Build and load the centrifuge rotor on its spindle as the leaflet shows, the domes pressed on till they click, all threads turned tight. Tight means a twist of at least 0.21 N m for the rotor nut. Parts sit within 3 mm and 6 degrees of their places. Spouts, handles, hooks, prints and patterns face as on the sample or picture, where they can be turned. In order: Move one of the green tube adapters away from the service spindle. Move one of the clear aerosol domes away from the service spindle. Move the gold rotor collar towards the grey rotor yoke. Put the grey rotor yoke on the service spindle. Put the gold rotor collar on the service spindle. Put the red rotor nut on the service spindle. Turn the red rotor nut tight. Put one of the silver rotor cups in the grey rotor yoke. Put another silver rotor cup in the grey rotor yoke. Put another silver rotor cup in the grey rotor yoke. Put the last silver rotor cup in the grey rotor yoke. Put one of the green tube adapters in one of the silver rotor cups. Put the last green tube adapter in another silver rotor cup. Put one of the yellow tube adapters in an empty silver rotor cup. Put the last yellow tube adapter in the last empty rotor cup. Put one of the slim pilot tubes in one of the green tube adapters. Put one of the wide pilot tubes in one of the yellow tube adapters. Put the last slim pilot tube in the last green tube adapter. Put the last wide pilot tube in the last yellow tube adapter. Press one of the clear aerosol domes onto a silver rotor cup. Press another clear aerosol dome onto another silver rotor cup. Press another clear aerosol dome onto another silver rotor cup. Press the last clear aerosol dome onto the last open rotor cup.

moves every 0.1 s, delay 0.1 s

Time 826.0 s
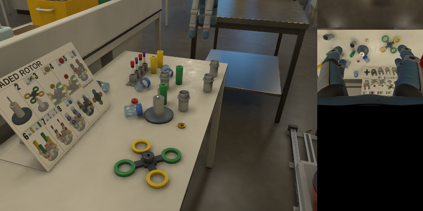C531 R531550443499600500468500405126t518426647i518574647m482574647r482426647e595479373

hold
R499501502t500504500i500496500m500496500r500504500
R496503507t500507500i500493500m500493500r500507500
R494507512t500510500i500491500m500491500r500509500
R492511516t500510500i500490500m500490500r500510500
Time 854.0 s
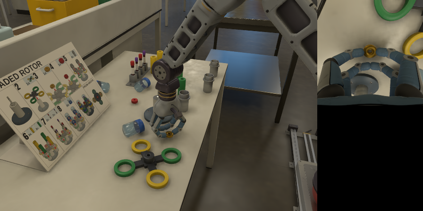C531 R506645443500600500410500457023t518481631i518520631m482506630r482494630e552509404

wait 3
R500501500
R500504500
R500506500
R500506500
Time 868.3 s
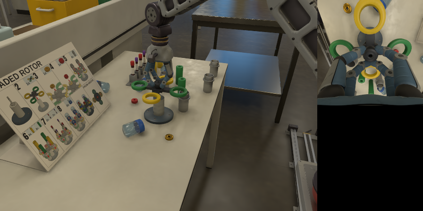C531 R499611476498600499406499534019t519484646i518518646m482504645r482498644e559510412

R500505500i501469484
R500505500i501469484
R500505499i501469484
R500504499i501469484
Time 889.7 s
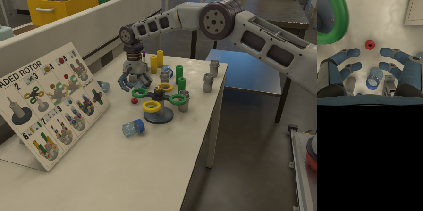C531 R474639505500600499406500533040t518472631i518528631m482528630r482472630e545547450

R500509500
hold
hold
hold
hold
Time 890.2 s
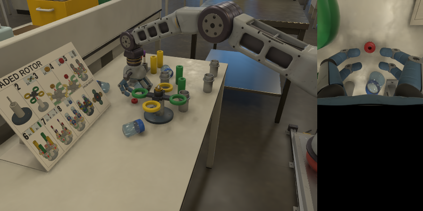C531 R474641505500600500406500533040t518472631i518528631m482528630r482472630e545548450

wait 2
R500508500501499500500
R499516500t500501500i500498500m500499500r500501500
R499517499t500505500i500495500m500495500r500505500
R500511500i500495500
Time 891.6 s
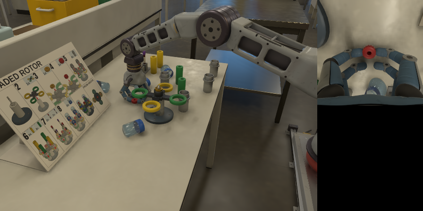C531 R474648505500600501405500532024t518478631i518518631m482515630r482485630e544551450

Rm500495500r500505500
Rm500495500r500505500
Rm500495500r500505500
Rm500495500r500505500
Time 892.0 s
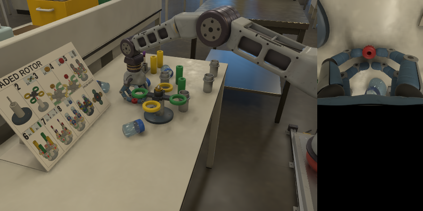C531 R474648505500600501405500532026t518478631i518519630m482508630r482492630e544551450

Rt500504500i500499500m500499500r500501500
Rt500507498i500495498m500497497r500503497
Rt500504500i500497501m500497500r500503500
Rt500503499i500497499m500497499r500503499
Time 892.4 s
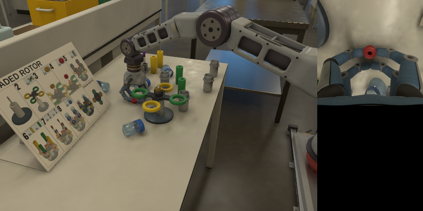C531 R474648505500600501405500532022t518481631i518519631m482507631r482493631e544551450

Rt500505498i500494497m500495497r500505497
hold
Rt500506498i500493497m500494497r500506497
Ri500494498
R500498500
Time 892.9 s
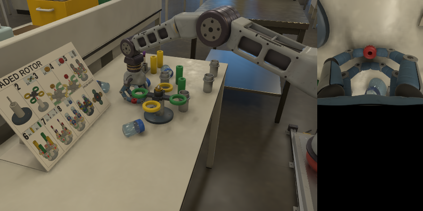C531 R474648505500600501405500532021t518482631i518519630m482506630r482494630e544551450

R500490500
R500478499500498501500
R502464498500491501500
R504454497500483500500
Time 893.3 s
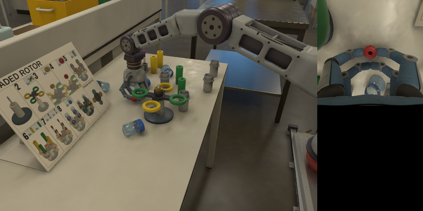C531 R474641505499600501404499529021t518482631i518519631m482506630r482494630e546545449

R506452493499476499500
R509455489499472500500
R513458484500471500500
R517461480500471500500
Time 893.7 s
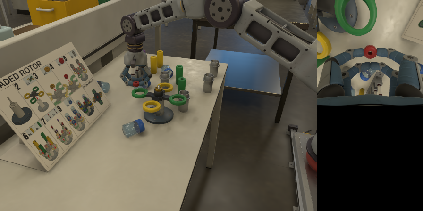C531 R478621501499600500400499493021t518482631i518519631m482506630r482494630e551530444

R521468474500470500500
R526476470500471499500
R528486466500473499500
R529495466499476499500
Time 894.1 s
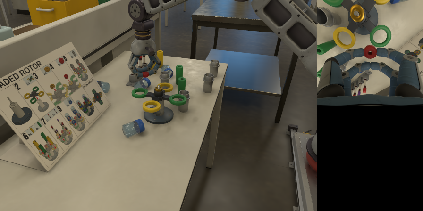C531 R487609489499600500413499451021t518482631i518519631m482506630r482494630e560511434

R523502472499484500500
R515507482500493500500
R508506491
hold
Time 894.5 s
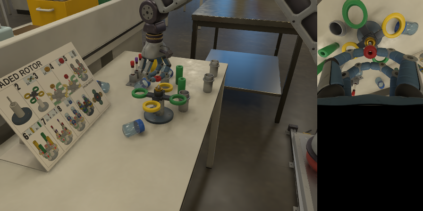C531 R496610478499600500424499434021t518482631i518519631m482506630r482494630e565504429

R500500500499500500500
hold
hold
hold
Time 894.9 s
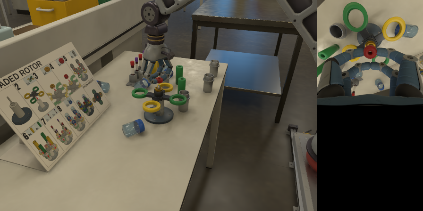C531 R496610478499600499424499434021t518482631i518519631m482506630r482494630e565504429

hold
R499501500
R499503501501500500500
R499505501
R500506500
R500506500
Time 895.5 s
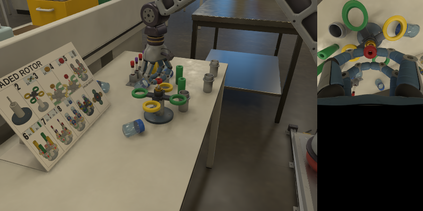C531 R496611479499600500424499434021t518482631i518519631m482506630r482494630e565504430

R500506500
R500506500
R500506500
R500506500
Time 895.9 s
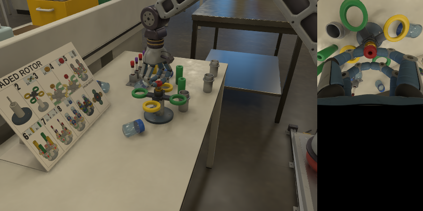C531 R496614479499600500424499434021t518482631i518519631m482506630r482494630e564505430

R500506500
R500499500
hold
hold
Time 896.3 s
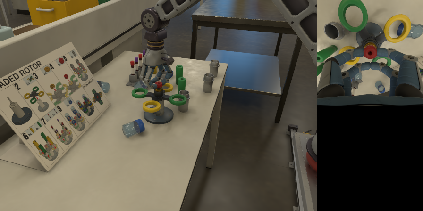C531 R496615478499600500424499434021t518482631i518520631m482506630r482494630e564505430

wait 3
R499500500i500490496m500493496r500507496
R500500500500503500500t500508496i500486493m500489493r500511493
R501500501500513500500t500509495i500485492m500487492r500513492
R503500502500525500500
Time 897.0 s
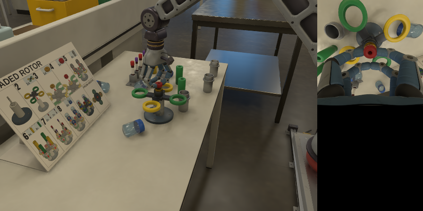C531 R496615478499600500422499438020t518482631i518519631m482506630r482494630e564505430

R505500503500539500500
R507500503500550500500
R508500501499555501500
R508500499499556501500
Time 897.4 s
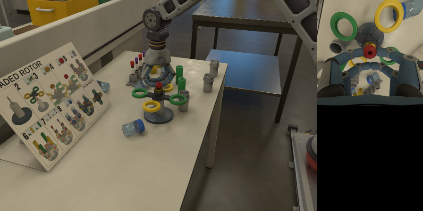C531 R499615479499600501400499495020t518482631i518518630m482506630r482494630e566504431

R508500498500556500500
R507500496500556500500
R506500495500556500500
R505500493499556500500
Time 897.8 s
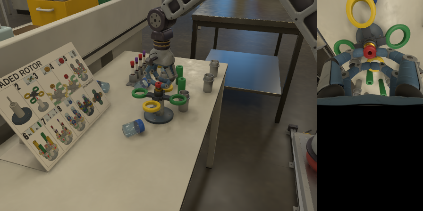C531 R502615478499600501430499571020t518482631i518518630m482506630r482494630e568502429

R503500492499555500500
R501500492500555500500
R500500492500556500500
R498500492500556501500
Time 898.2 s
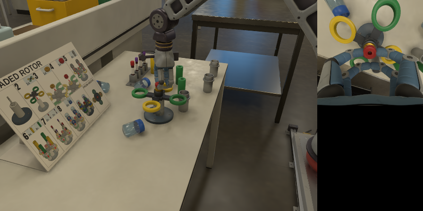C531 R503615475499600500505500600020t518482631i518518630m482506630r482494630e568501427

R496500492500556500500
R494500493499556500500
R493500495499556500500
R492500496500556500500
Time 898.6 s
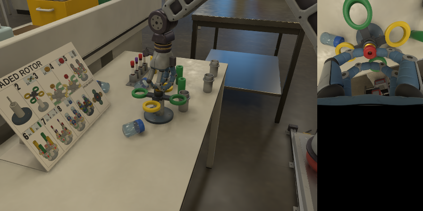C531 R502615471499600500578501563020t518482631i518518630m482506630r482494630e567501426

R491500498500556500500
R491500500500554500500
R492500501500546500500
R494500502500536501500
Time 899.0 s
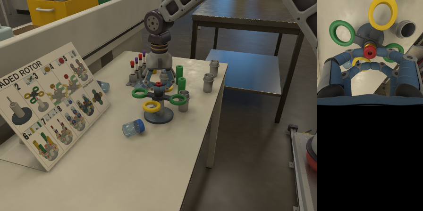C531 R498615470499600500599501487020t518482631i518519630m482506630r482494630e565502426

R497500501500520501500
R499500501
R500500501500501500500
hold
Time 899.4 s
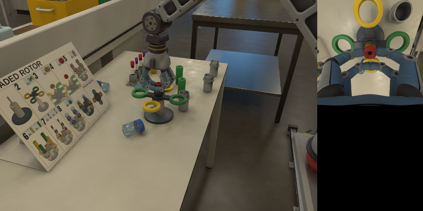C531 R497615471498600500593502463020t518482631i518519630m482506630r482494630e565502426

hold
R500500501500498500500t500507496i500490495m500490494r500510494
R500500501500497500500t500502499i500496499m500496498r500504498
R500500500500496500500t500499500i500499500m500500501r500500501
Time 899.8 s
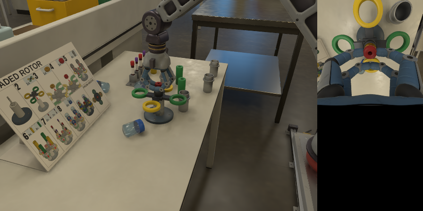C531 R497615471499600500593501463021t518482631i518519630m482506630r482494630e565502426

R501500500500493500500i500501500m500501500r500499500
R503500500500484500500t500499500
R504500500500473500500t500499500m500501499r500499499
R506500500500460500500t500497499i500502499m500503499r500497499
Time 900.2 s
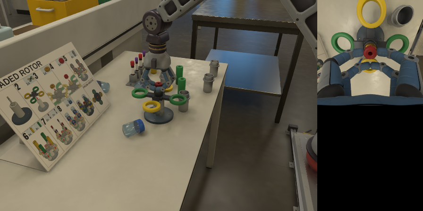C531 R498615471499600500598502480024t518480631i518521631m482507631r482493631e566502426

R508500501500450500500t500494500i500506500m500508500r500492500
R508500502500446500500t500491499i500511499m500515500r500485500
R507500504501445499500t500494500i500508500m500515500r500485500
R507500506501445499500t500499500i500503500r500490500
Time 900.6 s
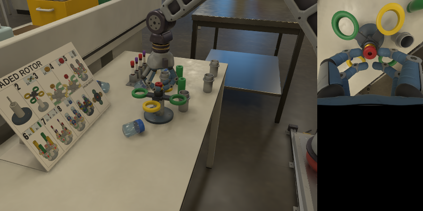C531 R501615471499600500586501552040t518473631i518528630m482518631r482482630e567501426

R506500506500446500500t500503500i500499500m500505500
R504500507500446500500i500497500
R501500508500445500500
R500501509500445500500i500497500
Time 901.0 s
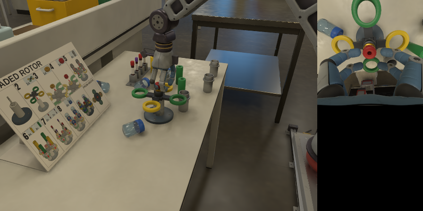C531 R503615474499600500521500598038t518474630i518528630m482525630r482475631e568501428

R499501508500445500500i500497500
R497500508501445500500
R495499507501445500500
R494499506500446500500
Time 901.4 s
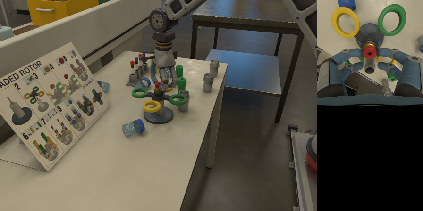C531 R502615478499600500442499581035t518475630i518525630m482525630r482475631e567502430

R493500505500446500500
R492500503501445500500
R492500501501445500500
R492500500501445500500
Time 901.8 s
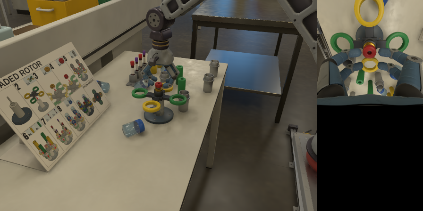C531 R499615479499600500401498513034t518475630i518525630m482525630r482475631e565504431

R492500498500445500500t500501500i500499500m500498500r500502500
R492500496500446499500t500505500i500496500m500495500r500505500
R493500495501446499500
R495500494501445500500t500504500i500496500m500495500r500505500
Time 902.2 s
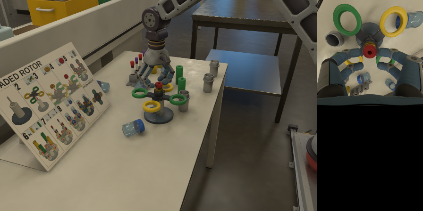C531 R496615478499600500423499436029t518478631i518523630m482522630r482478631e563506430

R496500493500447500500t500502500i500496500m500495500r500505500
R498500493500455500500t500502500i500500501m500495500r500505500
R499500494500465500500t500503500i500501500m500495500r500505500
R500500497500480500500t500499500m500495500r500505500
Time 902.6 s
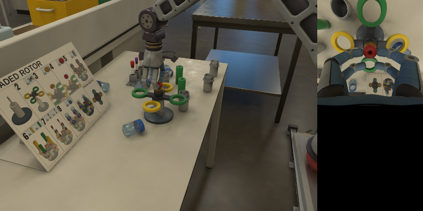C531 R494615476499600500485500401025t518480631i518521631m482516630r482484631e563505429

R500501499500493500500m500495500r500505500
R500500500m500495500r500505500
Rt500499500m500495500r500505500
Rm500495500r500505500
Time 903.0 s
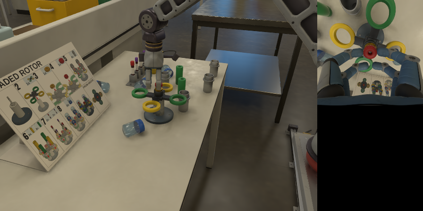C531 R494615475499600500496500400027t518479631i518522630m482510631r482490631e563505429

Rm500495500r500505500
R500500500500501500500t500504499i500498499m500498499r500502499
Rt500508498i500492497m500494496r500506496
R500500501500503500500t500510496i500487495m500490493r500510493
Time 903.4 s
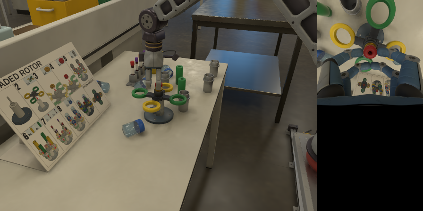C531 R494615475499600500495500400025t518480631i518521630m482507631r482493631e563505429

R500500502500513500500t500510496i500487495m500489493r500511493
R501500504500524500500t500510495i500486494m500489493r500512493
R502500505500537500500
R503500506499548500500
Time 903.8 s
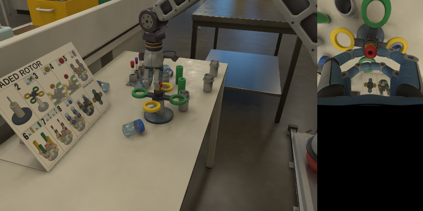C531 R495615476499600501470500405021t518483631i518520630m482506629r482494630e563505429

R504500506499553500500m500488493
R506500506500555500500
R507500504500555500500
R507500503500554500500
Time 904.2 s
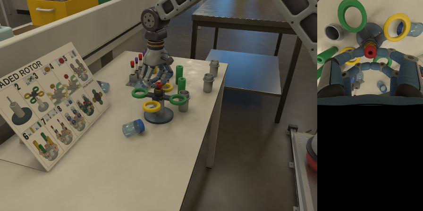C531 R497615479499600500411499455021t518483631i518520630m482506630r482494630e564505431

R507500501500554500500
R507500500500554501500
R507500498500554501500
R506500497500554500500
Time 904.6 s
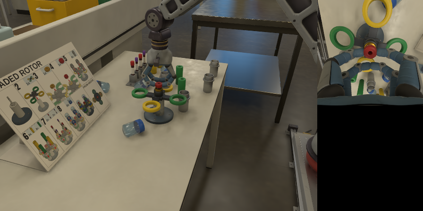C531 R501615479499600500406499533021t518482631i518519630m482506630r482494630e567503430

R505501495499555500500
R504501494500555501500
R503500493500554500500
R501500493500554500500
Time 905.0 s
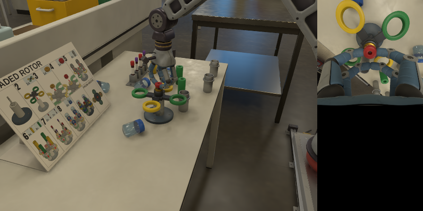C531 R503615477499600500459499591021t518482631i518519630m482506630r482494630e568501429

R500500492500555500500
R498501492500555501500
R497501493500554501500
R495500494499554500500
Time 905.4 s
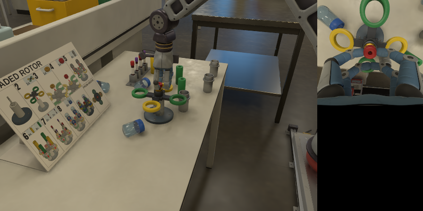C531 R503615473498600501539500592021t518482631i518519630m482506630r482494630e568500427

R494500495499554500500
R493500496500554500500
R492500497500554500500
R492500499500553500500
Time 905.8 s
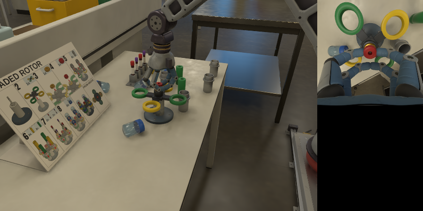C531 R500615471499600501593501536021t518482631i518519630m482506630r482494630e567501426

R493500500500546500500
R494500501500535500500
R497500501500519500500
R499500501500507500500
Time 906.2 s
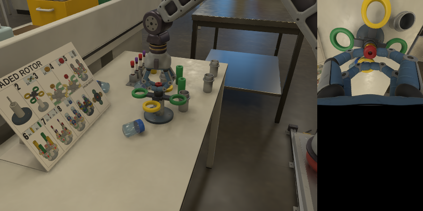C531 R498615470499600501597501476021t518482631i518519630m482506630r482494630e565502426

hold
hold
R500500500500498500500t500508496i500490496m500491495r500509495
R501500500500496500500t500503499i500496499m500497499r500503499
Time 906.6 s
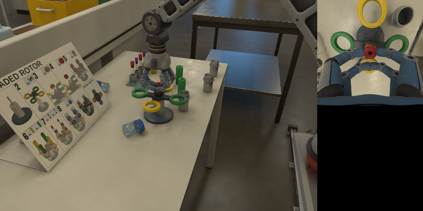C531 R498615470499600501596501473021t518482631i518519630m482506630r482494630e565502426

R501500500500495500500t500499500i500499500m500501500r500499500
R501500501500493500500i500501500
R503501500500484500500t500499500
R504501500500472500500i500501500m500501500r500499500
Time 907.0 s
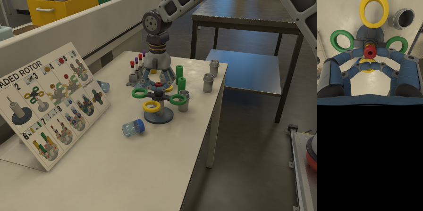C531 R498615471499600501598501483025t518481631i518521631m482507630r482493630e566502426

R506500501500458500500t500497500i500502500m500503500r500497500
R508500502500448500500t500494499i500506499m500508500r500492500
R508500503500444500500t500492499i500509499m500515500r500485500
R507500505500442500500t500496499i500507500m500514500r500485500
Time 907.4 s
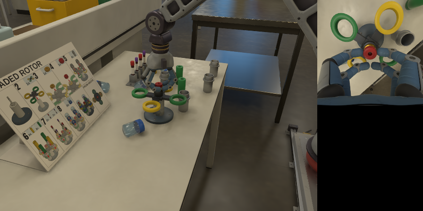C531 R501615471499600501588501547033t518476631i518525630m482512630r482488630e567501426

R506500507500442500500t500499500i500503500
R504500508500442500500t500502500
R502500508500442500500i500498500
R501500509501443500500
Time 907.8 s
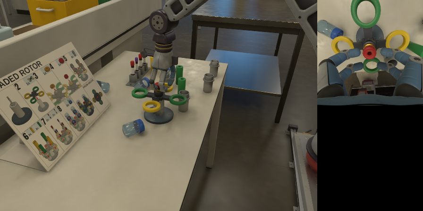C531 R503615474498600500521500598040t518474630i518530630m482524630r482475630e568501428

R499500509501443500500i500497500
R496500508501442499500i500497500
R495500507500442499500
R493500506500442500500
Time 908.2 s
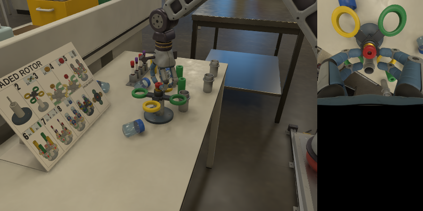C531 R503615477499600501448499586036t518474630i518527630m482524630r482475630e568502429

R492500505500442500500
R492500503501442500500
R491500501501443500500
R491499499500443500500t500501500i500499500m500499500r500501500
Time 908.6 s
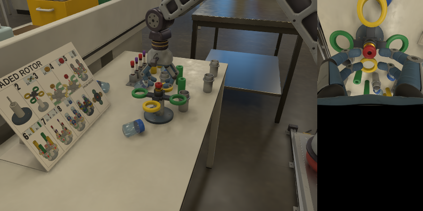C531 R499615480499600501400499505035t518474630i518526630m482524630r482475630e565505431

R492500497500442500500t500505500i500495500m500495500r500505500
R493500495500442500500
R494501494501443500500t500504500i500496500m500495500r500505500
R495500493501444500500t500502500i500496500m500495500r500505500
